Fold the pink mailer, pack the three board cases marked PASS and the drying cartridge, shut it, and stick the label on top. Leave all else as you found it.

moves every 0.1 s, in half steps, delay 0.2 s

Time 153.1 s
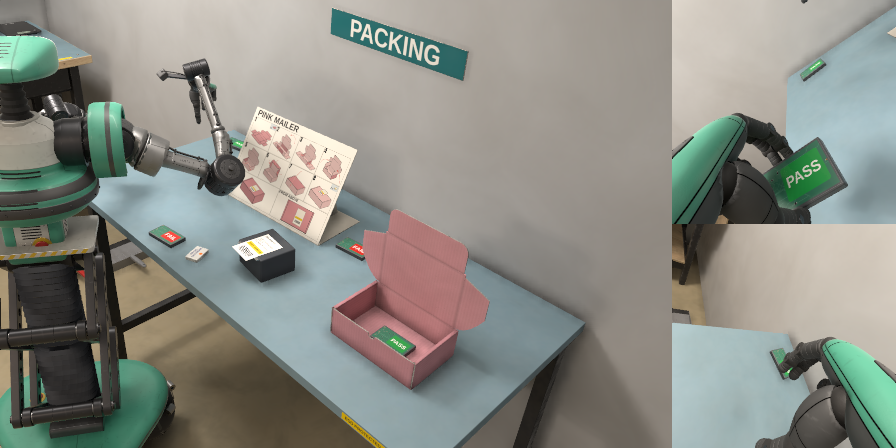C533 R406706722500600509493491599073t515503624i524590625m507591626r490540566l479539560e437714636 L336728702513597521450525417050t516491624i524425625m506425625r490457556l478459551e248730646

R526544597498528500500t500499500
R525544593498528502500
R520534573500522500500
R516524552500516500500
R509518541502512500500
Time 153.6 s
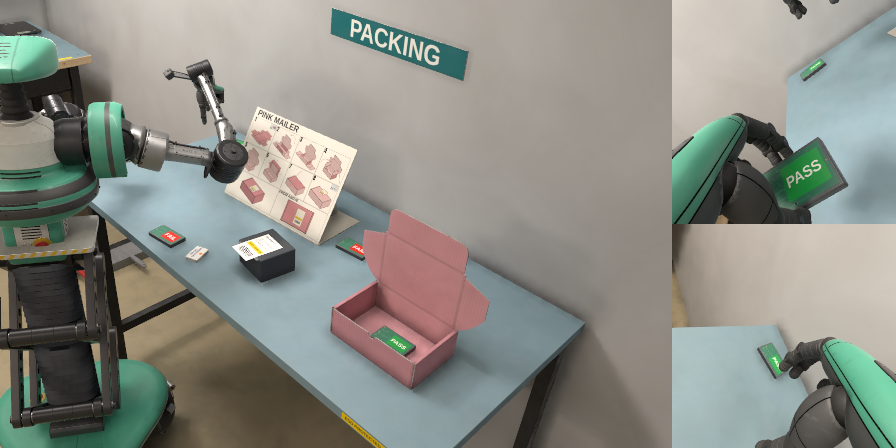C533 R410714738500600506509494599076t515501624i524592625m507592626r490540566l479539560e440703641 L336728702513597521450524417050t516491624i524425625m506426625r490457556l478459551e248730646

R514518536500512502500e510396508
R515520540500514500500e499336506
R514524552500516500500e469314534
R507532570500518500500e442358564
R510538584498522502500e429416585
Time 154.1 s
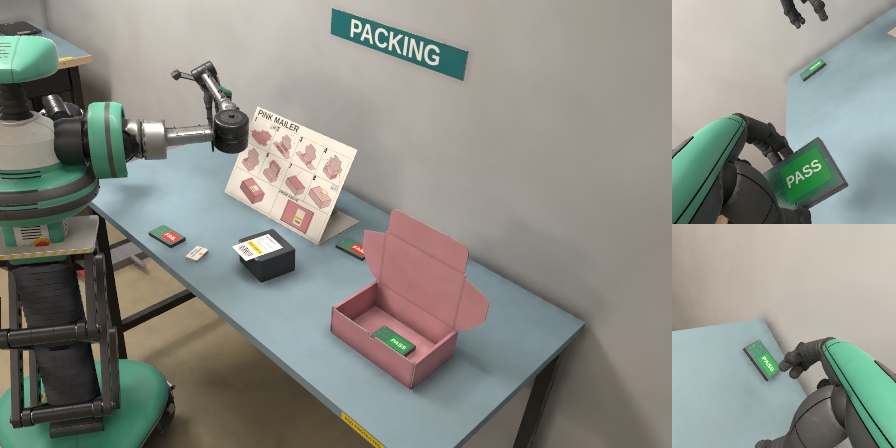C533 R414719749501600506521494598076t515501624i524592625m507592626r490540566l479539560e442678644 L336728702513597521450525417050t516491624i524425625m506426625r490457556l478459551e248729646

R515544593498526502500
R519546596498526502500
R520548598500526502500
R519546594500526502500
R516544589500526500500
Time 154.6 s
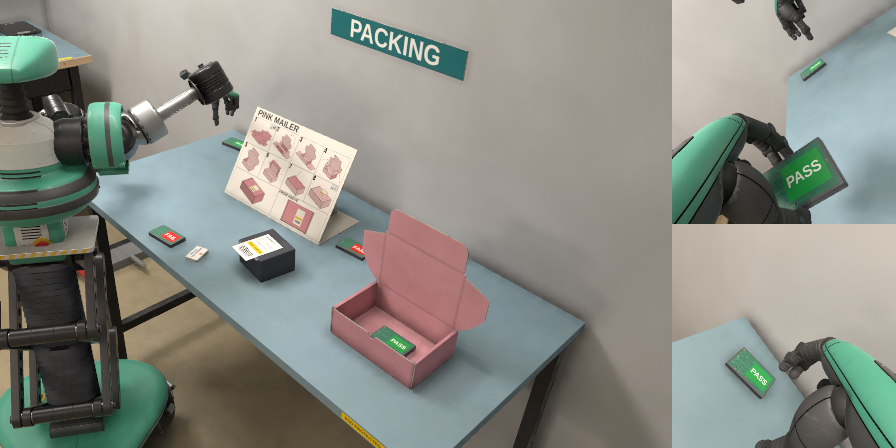C533 R419729769502600503540496592076t515501624i524592625m507592626r490540566l479539560e425657664 L336728702513597521450525417050t516491624i524425625m506426625r490457556l478459551e248730646

R513538577500522500500
R506526548500514500500
hold
hold
hold
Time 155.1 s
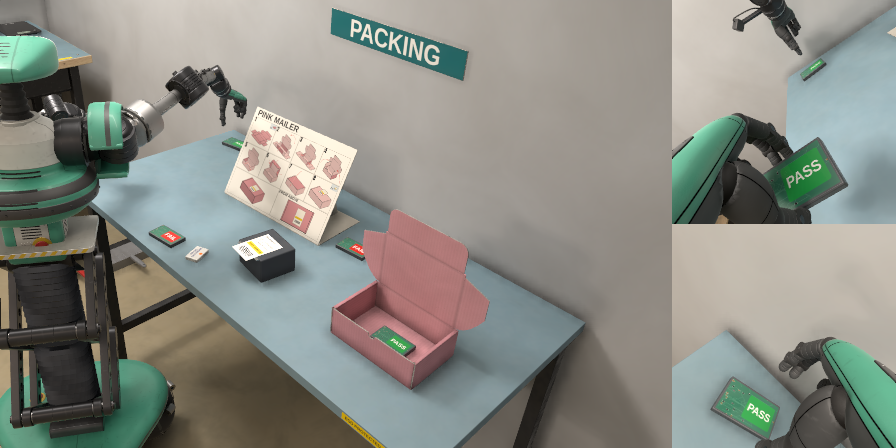C533 R423738788502600501556498583076t515501624i524592625m507592626r490540566l479539560e405671684 L336729702513597521450524417050t516491624i524425625m506426625r490457556l478459551e248730646

Lt500477497i499510498m500510497
hold
hold
R498500500
hold
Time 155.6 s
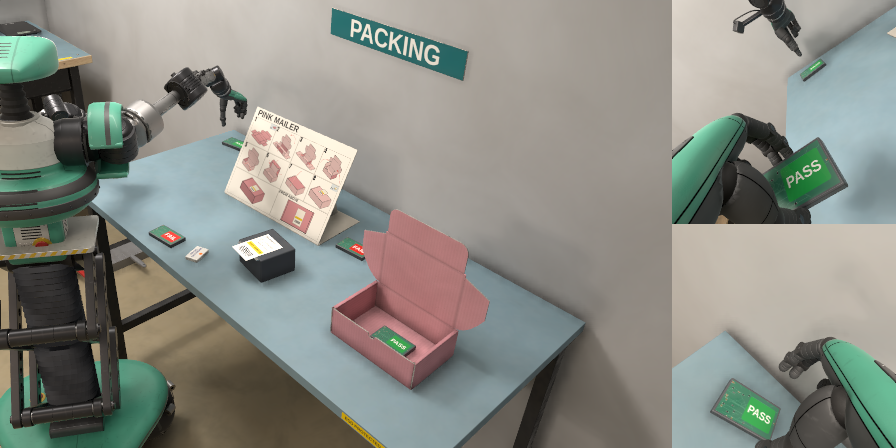C533 R424738788502600502557497582076t515501624i524592625m507592626r490540566l479539560e404671684 L336728702513597521450525417050t515491624i524425625m507425625r490457556l478459551e248730646

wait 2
R500498500
R500496500 L500498500
Re505502497 L500496498e504508509
R500496498e511504495 Le506516517
Re513508495 Le509524523
R500494502e513508495 Le512524526
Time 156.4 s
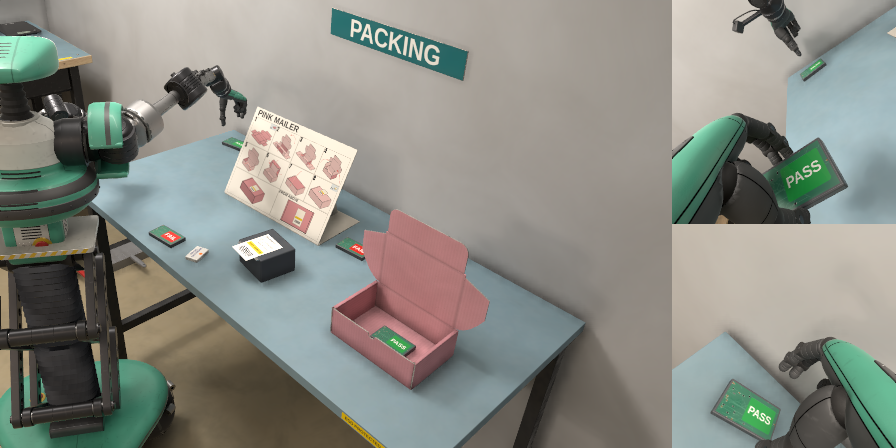C533 R423737788502600502557497582076t515501624i524592625m507592626r490540566l479539560e404671684 L336728702513597521450525417050t515491624i524425625m507425625r490457556l478459551e248730646

Re513514495 Le514528528
Re514516497 Lt502477497e515530531
Re513518493 Le516528533
R502496498e515518495 Le516528533
R502496500e513518495 Le517524529
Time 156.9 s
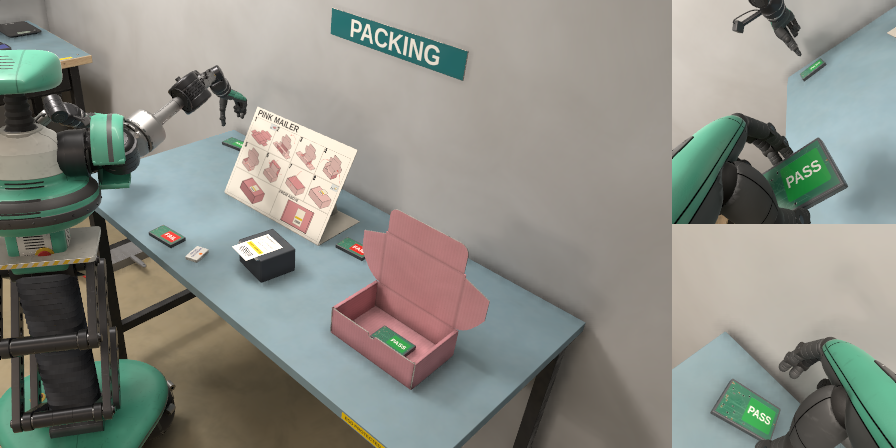C533 R423738788502600502557497582076t515501624i524592625m507592626r490540566l479539560e407674683 L336728702513597521450525417050t515491624i524425625m507425625r490457556l478459551e251737652

R502498500e509518496 L502498500e514522526
R500500500e506516499 L502498500e511516520
Re504512499 L500502498e507514513
Le504506507
hold
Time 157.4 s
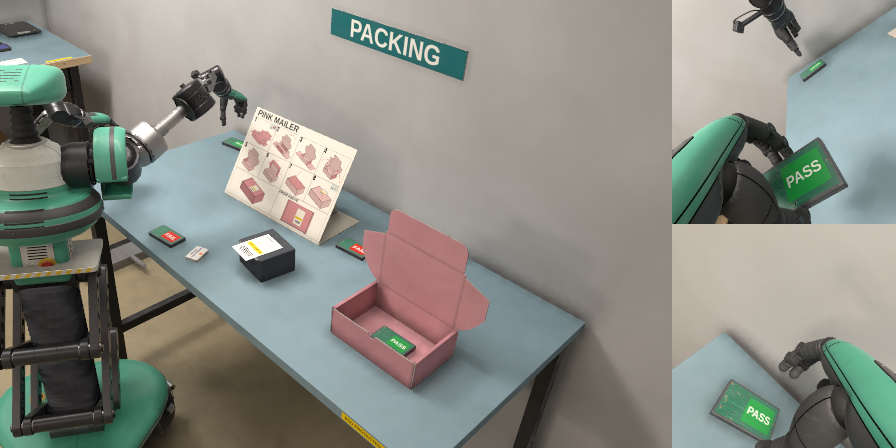C533 R424738788502600502557497582076t515501624i524592625m507592626r490540566l479539560e410679682 L336728702513597521450525417051t515491624i524425625m507425625r490457556l478459551e255743659

hold
hold
hold
hold
R507540505500498500500
R515580511
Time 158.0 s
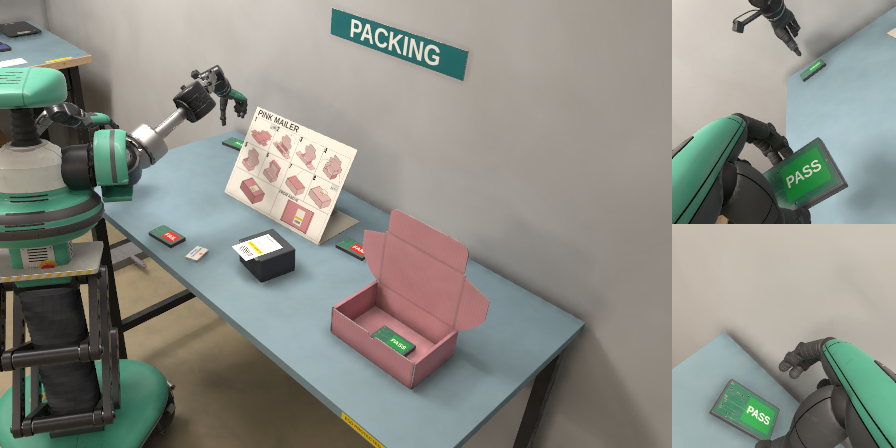C533 R424738788502600502557498582076t515501624i524592625m507592626r490540566l479539560e410680682 L336728702513597521450525417051t515491624i524425625m507425625r490457556l478459551e255744660

R519602510500498500500
R512592510502498500500
R507572505
R502554502
R498536500
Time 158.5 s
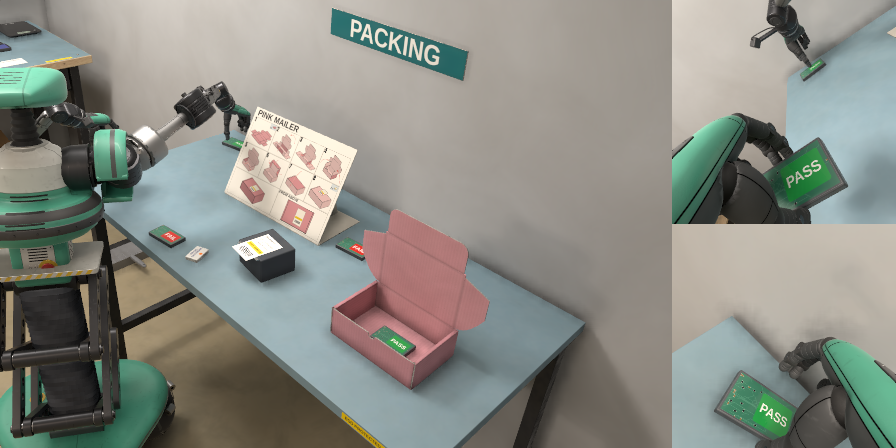C533 R427755790502600502556497583076t515501624i524592625m507592626r490540566l479539560e410688686 L336728702513597521450524417050t515491624i524425625m507425625r490457556l478459551e255744660

R498528498
R500514500
R502510498
hold
hold
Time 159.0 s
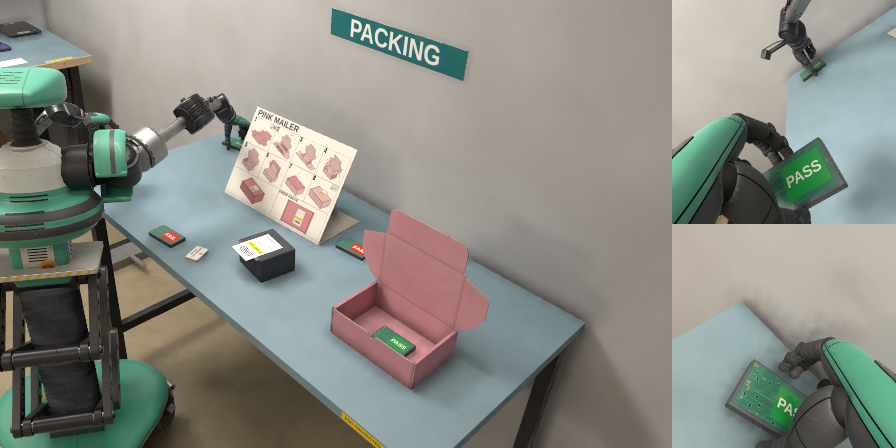C533 R427763791502600503555497583076t514501624i524592625m507592626r490540566l479539560e409692687 L336728702513597521450525417051t515491624i524425625m507425625r490457556l478459551e255744660

R502506500t500506500i500495500m500495500
R502502500
Rt500506500i500495500m500495500
Rt500507501i500495500m500495500
Ri500495500m500495500
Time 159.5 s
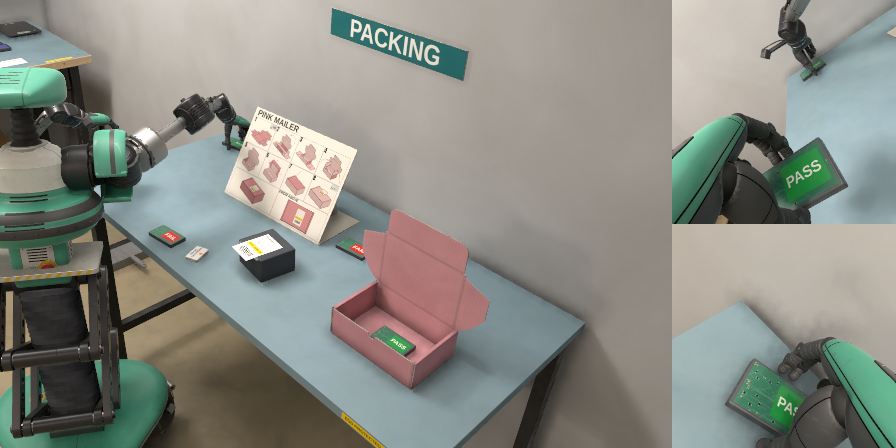C533 R427763790501600502555497583069t515504624i524588625m507588626r490540566l479539560e409692687 L336728702513597521450525417051t515491624i524425625m507425625r490457556l478459551e255744660

Rt500506500i500495500m500495500
R500502500t500504500i500495500m500495500
Rt500504500i500495500m500495500
Rt500505500i500495500m500495500
R502502500i500495500m500494500 Lt503477498m499510498
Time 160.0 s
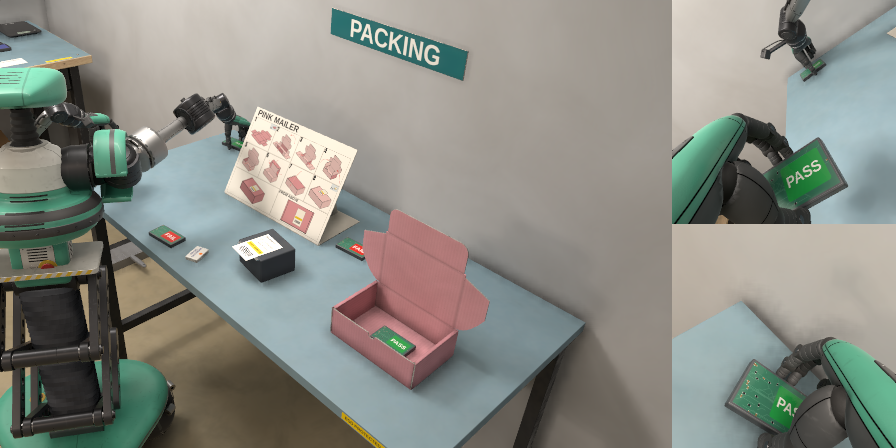C533 R426763790502600502555497583057t514508624i524580625m507581626r490540566l479539560e409692687 L336728702513597521450525417051t515491624i524425625m507425625r490457556l478459551e255744660

Rt501500500i500495500m500494500
Rt501504500i500498500m500498499
Rt501513499i499496499m500496498r500500498l500500498
R500490500t501522498i499493499m499493498r500500497l501500497
R500466500t501523498i499491499m499492498 Lt500478497i499511498
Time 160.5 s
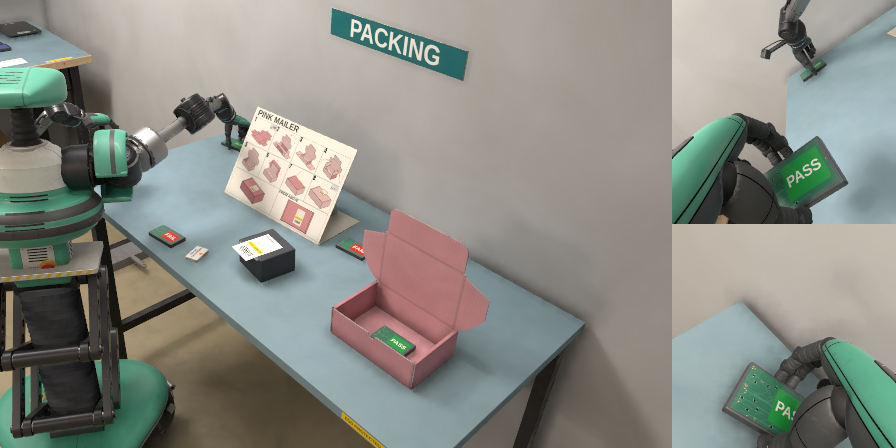C533 R427763791502600503555497583053t515508624i524576626m507576626r490540566l479539559e409691687 L336728702513597521450525417051t517491625i524425625m506425625r490457556l478459551e255744660

R500440500t501523497i499489498m499489497r500500497l501501497
R500424498i499488498r500500497
R499418496500498500500l500500498
R496412493500496500500m500489497r500500497l500500498
R487416476502490500500
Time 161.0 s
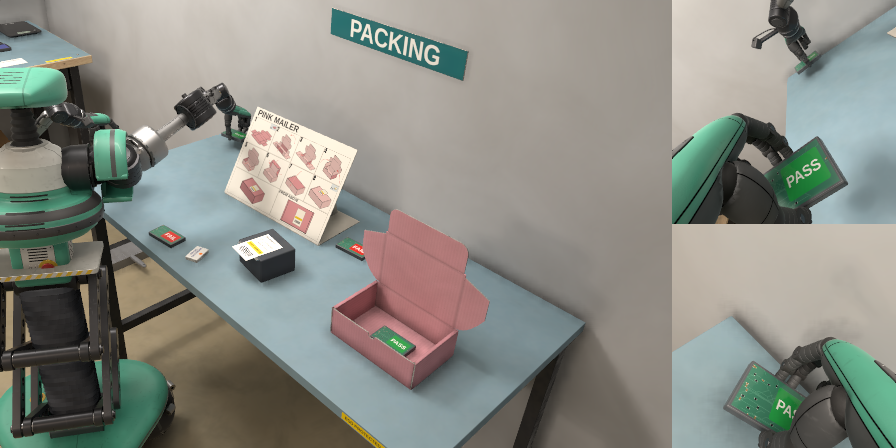C533 R427751790502600503555497583051t515511624i524576625m506576625r490540561l479540555e410687685 L336728702513597521450525417051t516491625i524425625m506425625r490457556l478459551e255744660

R472430449504478499500t501522497r500501497l500501498
R459450427504468499500
R453468416504462499500
R450480415504462499500r500501499l500501499
R450486415504462501500
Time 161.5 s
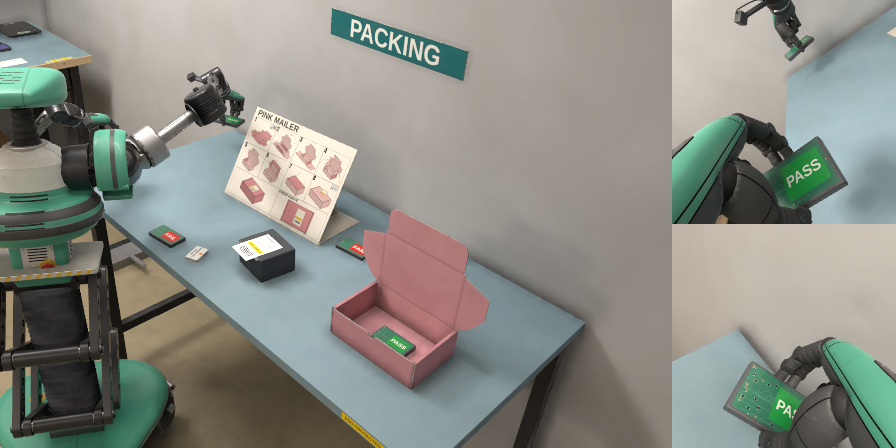C533 R420735780502600506541494591051t515511624i524576625m506576625r490541558l479541552e420678673 L336728702513597521450525417051t516491625i524425625m506425625r490457556l478459551e255744660

R451484417504460501500 Lt499478497
R450484415504460499500r499501499l500501499
R450484415504460499500
R447486418502460500500
R447486418502460500500
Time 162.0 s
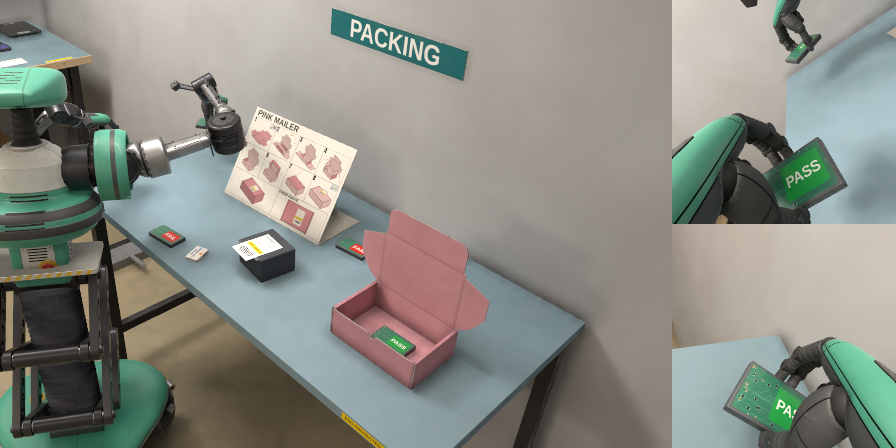C533 R407731760500599511508489599051t515511624i524576625m506576625r490542556l478542551e437690654 L336728702513597521450525417051t515491624i524425625m506425625r490457556l478459551e255744660

R449486417504460499500
R451486417504462499500
R451486417502462500500
R450486415502460500500e489550480
R448486415504460499500
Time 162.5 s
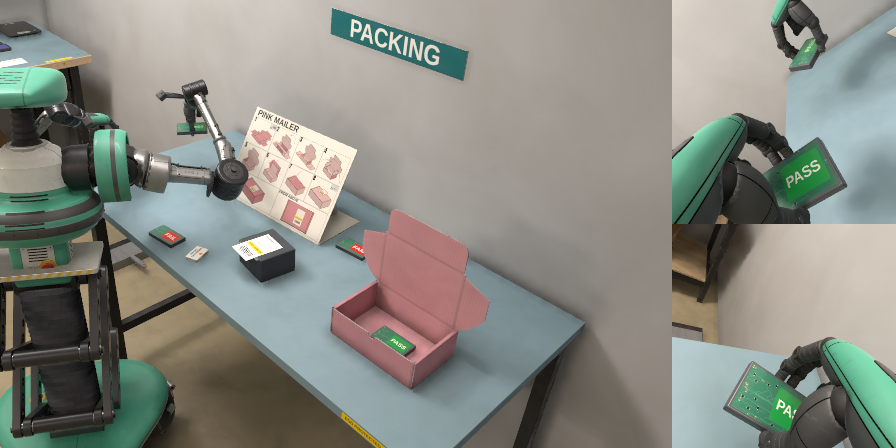C533 R393727740496599515476485596051t515511624i524576625m506576625r490542556l478542551e439723647 L336728702513597521450524417051t515491624i524425625m506425625r490457556l478459551e255744660

R461492433502468500500
R480496464
Lt502478497
Rt500522497r500501500
hold
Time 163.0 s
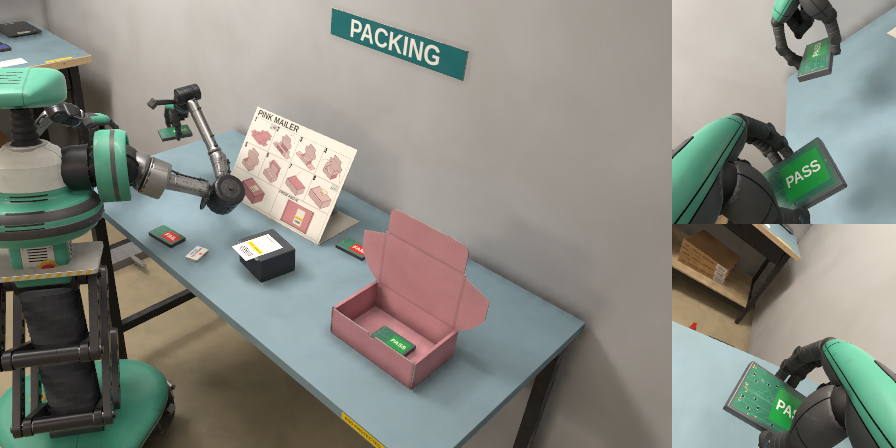C533 R384724725492598516453482587051t515511624i524576625m506576625r490542556l478542551e436733643 L336728702513597521450525417051t515491624i524425625m506425625r490457556l478459551e255744660

R500500500 L500500500
R500502500 L500502500
Re498494492 Le493494489
Re497488486 Le490486482
R500498500e496482480 Le486478474
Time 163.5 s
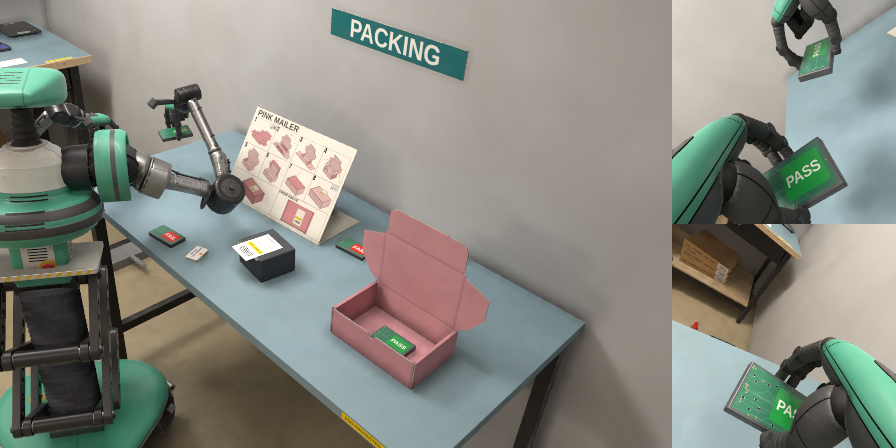C533 R384724725492598515453483587051t513511624i524576625m506576625r490543556l478542551e436733643 L336729702513597521450525417051t515491624i524425625m506425625r490457556l478459551e255744660

Re495482479 Le486480472
Re495478477 Le485476469
Re494476475 Le485472469
R500500500e494474475 Le485470469
Re495474477 Le485470470
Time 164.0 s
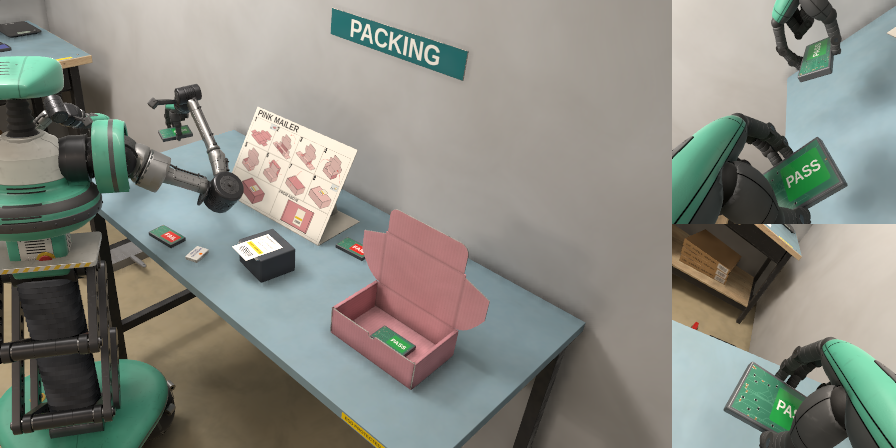C533 R384724725492598515453483587051t513511624i524576625m506576625r490543556l478542551e435729639 L336728702513597521450525417051t515491624i524425625m506425625r490457556l478459551e252739654

Re495476479 Le488472472
R500498500e496478482 L498498500e491474477
Re497482486 Le494480481
R500496500 L500498500
Re499494494 Le499492494
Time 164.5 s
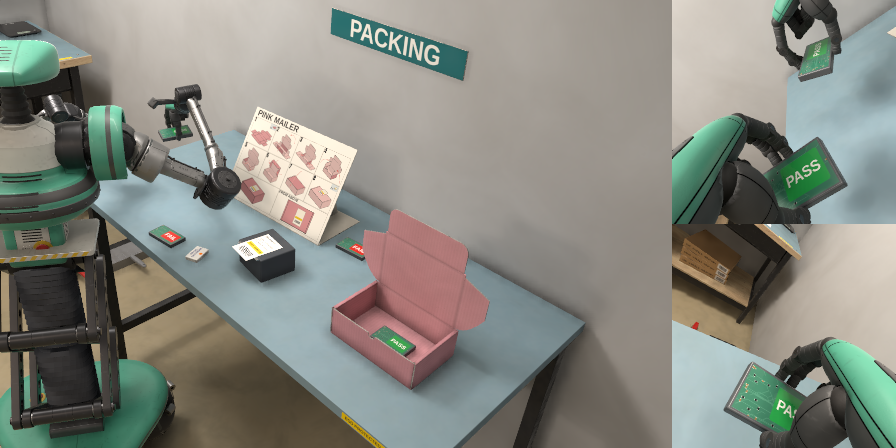C533 R384724725492599515453483587051t513511624i524576625m506576625r490543556l478542551e434723634 L336728702513597521450525417051t515491624i524425625m506425625r490457556l478459551e249731647

R500500500
hold
Rt502522497m500489498
hold
hold
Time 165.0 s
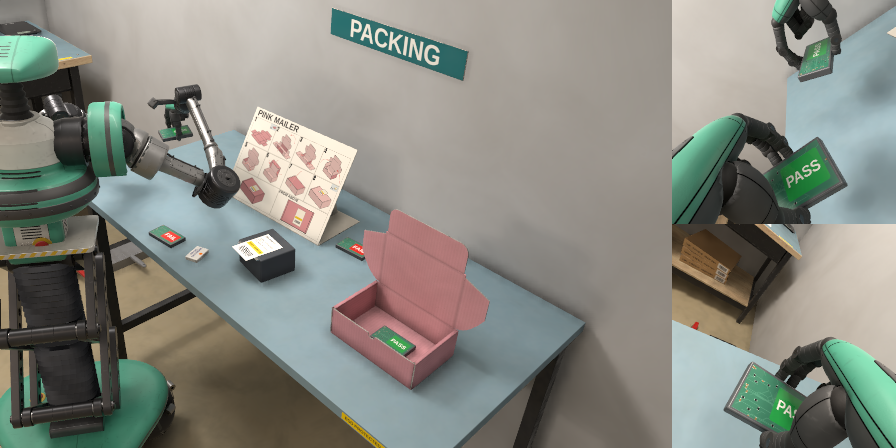C533 R384724725492599515453483587051t513511624i524576625m506576625r490543556l478542551e434721632 L336729702513597521450524417051t515491624i524425625m506425625r490457556l478459551e248730645

B499500499
B496498493
B491495483
B484492470
B476489458
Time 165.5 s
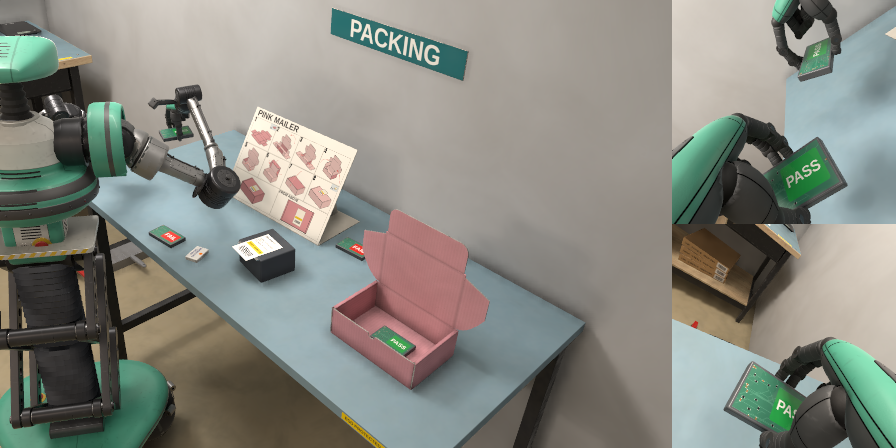C533 R386724724493599515454483587051t514511624i524576625m507576626r490543556l478542551e434721631 L337729702513597521449524418051t515491624i524425625m506425625r490457556l478459551e249730645

B470486446
B465484437
B461483429
B457482423
Rt503522497 B454481418
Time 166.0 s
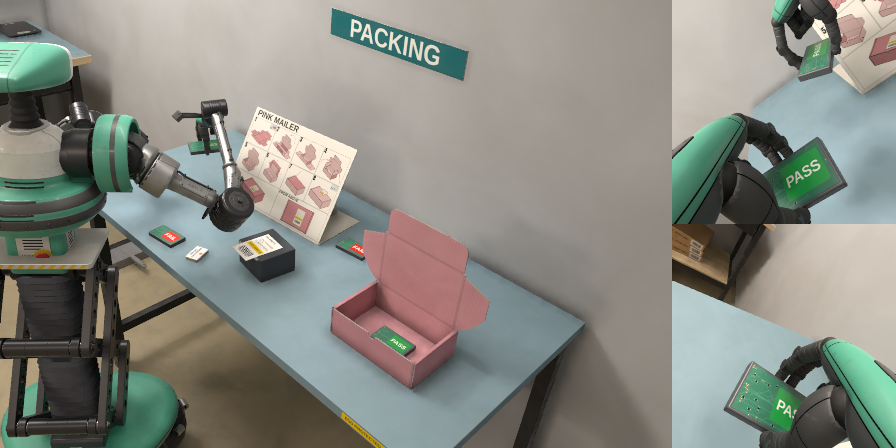C533 R416724699495599516470483594051t514511624i524576625m507576626r490543556l478542551e447721603 L365729685516597518435524428051t515491624i524425625m506425625r490457556l478459551e266730646

B453481416
B453480415
B454481417
B456481420
B459483426
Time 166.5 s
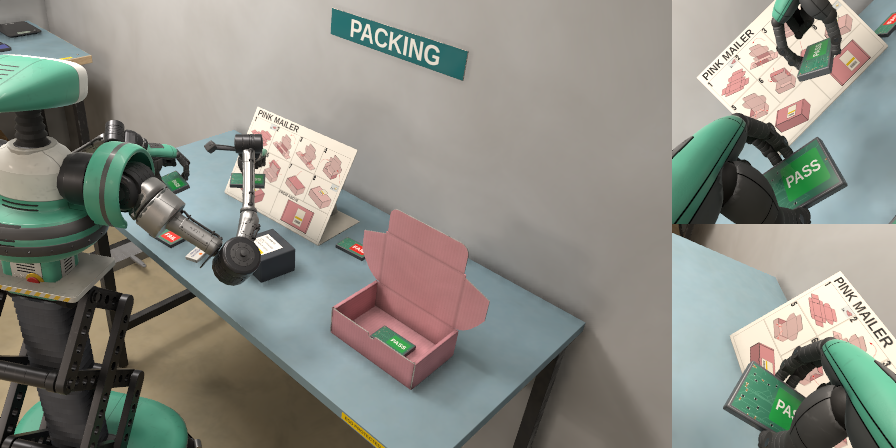C533 R455724647500599517498483598051t515511624i524576625m507576626r490543556l478542551e457721548 L402728648521597513417524449051t515491624i524425625m506425625r490457556l478459551e295730639

B463484433
B468486443
B474488453
B481490464
B487494476
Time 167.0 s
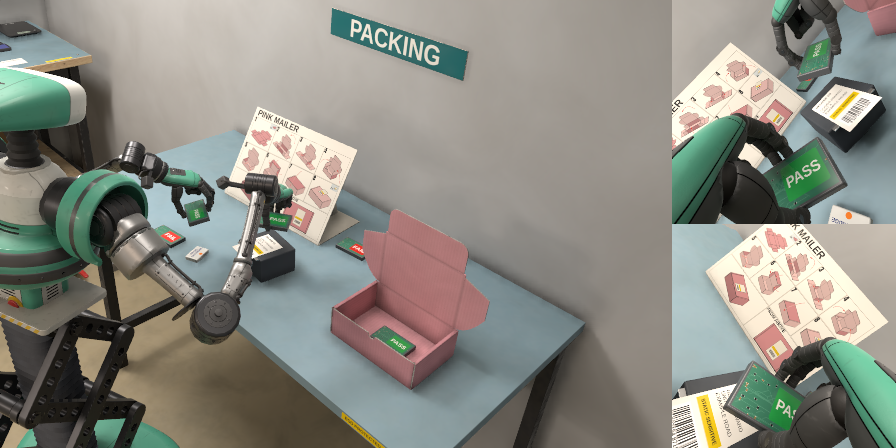C533 R475724597504598517521483596051t515511624i524576625m507576626r490543556l478542551e453721498 L423728611523597508408524470051t515491624i524425625m506425625r490457556l478459551e318730626

B494497489
B498498497
B500495500
B499491498
B498486497
